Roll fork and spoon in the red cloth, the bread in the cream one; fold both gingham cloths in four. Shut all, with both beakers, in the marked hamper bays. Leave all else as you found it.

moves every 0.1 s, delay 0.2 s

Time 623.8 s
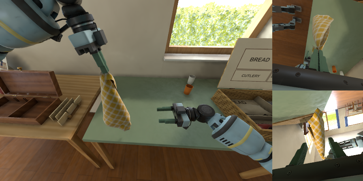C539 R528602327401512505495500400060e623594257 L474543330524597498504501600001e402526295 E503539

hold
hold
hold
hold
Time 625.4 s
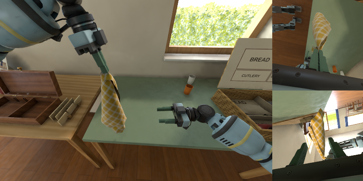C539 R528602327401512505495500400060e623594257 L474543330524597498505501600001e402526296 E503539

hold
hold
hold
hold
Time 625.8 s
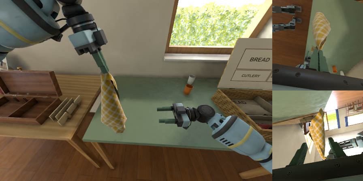C539 R528602327401512505495500400060e623594257 L474543330524597498505501600001e402526296 E503539

hold
hold
hold
hold
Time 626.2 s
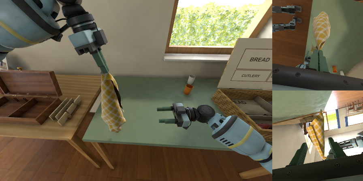C539 R528602327401512505495500400060e623594257 L474543330524597498505501600001e402526296 E503539

hold
hold
hold
hold
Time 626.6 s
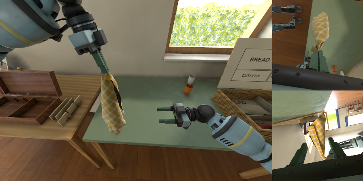C539 R528602327401512505495500400060e623594257 L474543330524597498505501600001e402526296 E503539

hold
hold
hold
hold
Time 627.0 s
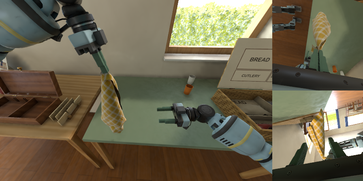C539 R528602327401512505495500400060e623594257 L474543330524597498505501600001e402526296 E503539

hold
hold
hold
hold
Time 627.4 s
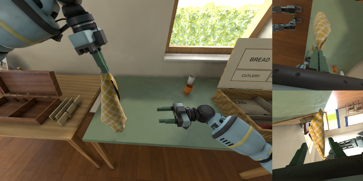C539 R528602327401512505495500400060e623594257 L474543330524597498505501600001e402526296 E503539

hold
hold
hold
hold
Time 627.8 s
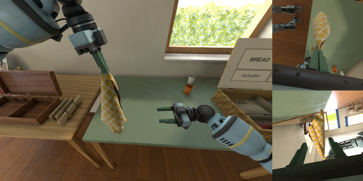C539 R528602327401512505495500400060e623594257 L474543330524597498505501600001e402526296 E503539

hold
hold
hold
hold
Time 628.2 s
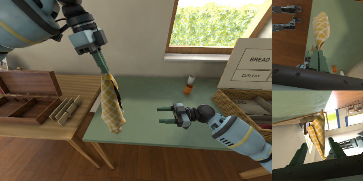C539 R528602327401512505495500400060e623594257 L474543330524597498505501600001e402526296 E503539

hold
hold
hold
hold
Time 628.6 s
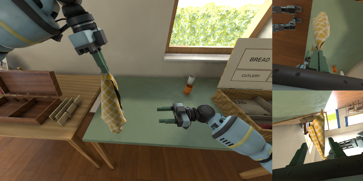C539 R528602327401512505495500400060e623594257 L474543330524597498505501600001e402526296 E503539

hold
hold
hold
hold
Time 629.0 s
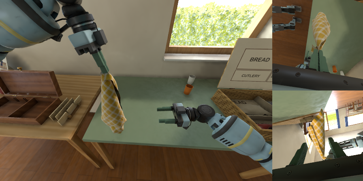C539 R528602327401512505495500400060e623594257 L474543330524597498505501600001e402526296 E503539

hold
hold
hold
hold
hold
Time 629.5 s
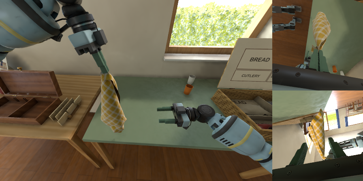C539 R528602327401512505495500400060e623594257 L474543330524597498505501600001e402526296 E503539

hold
hold
hold
hold
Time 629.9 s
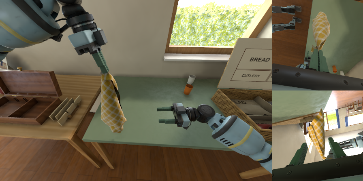C539 R528602327401512505495500400060e623594257 L474543330524597498505501600001e402526296 E503539

hold
hold
hold
hold
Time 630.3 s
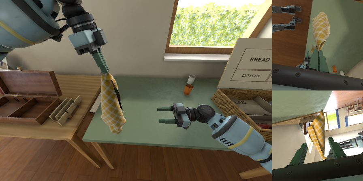C539 R528602327401512505495500400060e623594257 L474543330524597498505501600001e402526296 E503539

R494502500500503500476
R488503501500507500500e503500497
R481504501499512500500
R478503502499515500500
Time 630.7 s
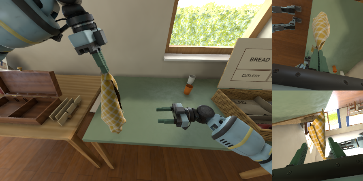C539 R527603327401512508492500400052e623594257 L474543330524597498505501600001e402526296 E503539

R476504501500515500500
R477505501500515500500
R479504501500513500500
R482502501500511500500
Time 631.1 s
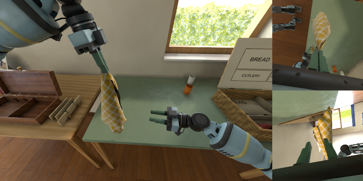C539 R517604327405512529471500404036e624595256 L474542330524597498505501600001e402526296 E503539

R485501501500510500500
R485501501500510501500e500459533
R487502502500510500500e495459535
R488504502500510499500e490470530
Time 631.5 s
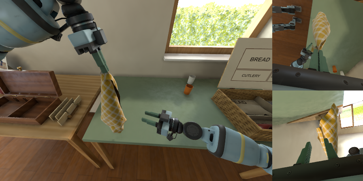C539 R509605327411512544456500410036e624588262 L474542330524597498505501600001e402526296 E503539

R486505501500511499500e483480528
R481505501500514500500e475488529
R478506502499514500500
R477506504499512499500
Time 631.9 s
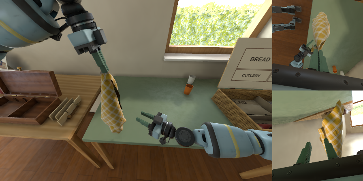C539 R503606328419511557442500418036e620575275 L474542330524597498505501600001e402526295 E503539

R477504506500508499500
R476503508
R478503508
R482502507
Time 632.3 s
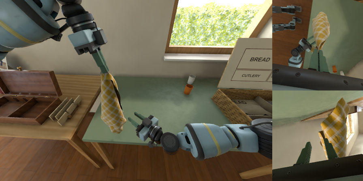C539 R493608329428512569431500428036e607576285 L474542330524597498505501600001e402526296 E503539

R488501505
hold
hold
hold
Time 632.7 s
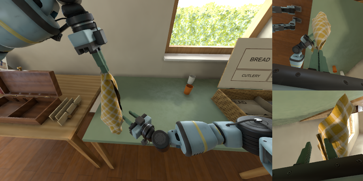C539 R486609332428512569431500428036e599577289 L474542330524597498505501600001e402526295 E503539

hold
hold
hold
hold
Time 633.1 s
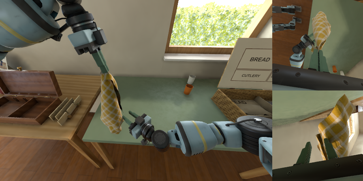C539 R486609332428512569431500428036e599577289 L474542330524597498505501600001e402526295 E503539

hold
hold
hold
hold
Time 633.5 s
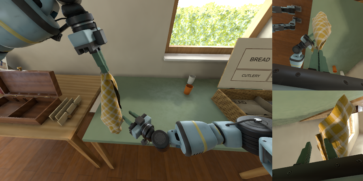C539 R486609332428512569431500428036e599577289 L474542330524597498505501600001e402526296 E503539

hold
hold
hold
hold
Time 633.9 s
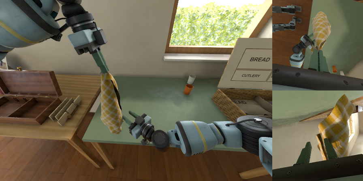C539 R486609332428512569431500428036e599577289 L474542330524597498505501600001e402526295 E503539

hold
hold
hold
hold
hold
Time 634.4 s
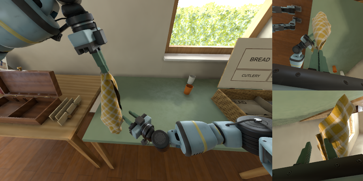C539 R486609332428512569431500428036e599577289 L474542330524597498505501600001e402526295 E503539

hold
R498500503500500500494
R496501507
R493501510
R490502511
R488502512
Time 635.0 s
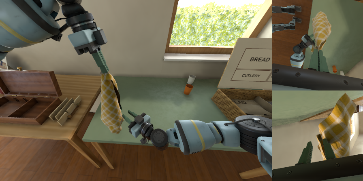C539 R485609334429512569431500428030e598577289 L474542330524597498505501600001e402526296 E503539

R488503512
R487503511
R487502509
R489502507
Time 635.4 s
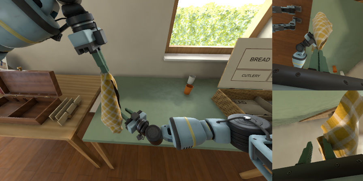C539 R480611339428512569431500428030e593578291 L474542330524597498505501600001e402526295 E503539

R492501504
R496501502
hold
hold
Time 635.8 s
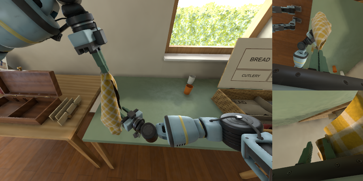C539 R476611342428512569431500428030e588579293 L474542330524597498505501600001e402526295 E503539

hold
hold
hold
hold
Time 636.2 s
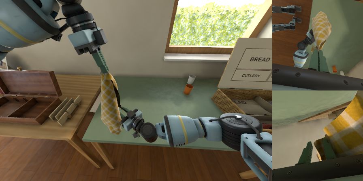C539 R476611342428512569431500428030e588579293 L474542330524597498505501600001e402526295 E503539

hold
hold
hold
hold
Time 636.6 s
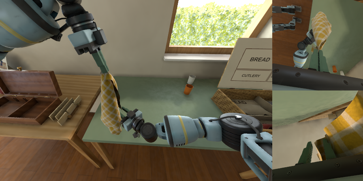C539 R476611342428512569431500428030e588579293 L474542330524597498505501600001e402526295 E503539

hold
R500500500500500500485
hold
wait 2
R500500500500500500492
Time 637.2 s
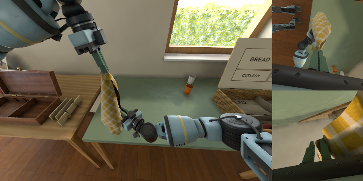C539 R476611342428512569431500428015e588579293 L474542330524597498505501600001e402526295 E503539

R500500500500500500492
R500500500500500500495
hold
hold
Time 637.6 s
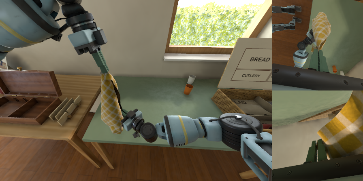C539 R476611342428512569431500428004e588579293 L474542330524597498505501600001e402526295 E503539

hold
hold
hold
hold
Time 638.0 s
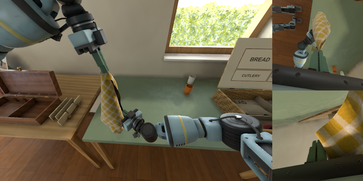C539 R476611342428512569431500428002e588579293 L474542330524597498505501600001e402526295 E503539

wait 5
R504499499499498498500 L500502500
R509497497497495496500 L500504499
R514495495496493494500 L501506499
R518494494495491493500 L501507499
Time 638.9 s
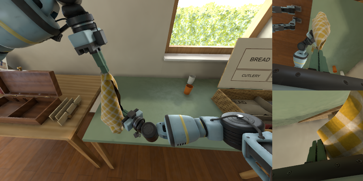C539 R476611342428513568431500427002e589578293 L474543330524597498505501600001e402526296 E503539

R519494493494490492500e519460502 L500507499
R519494494494490492500e515455502 L500507499
R519494494495490492500e512455500 L500508499500500499500
R520493493495489492500e511458497 L501508498
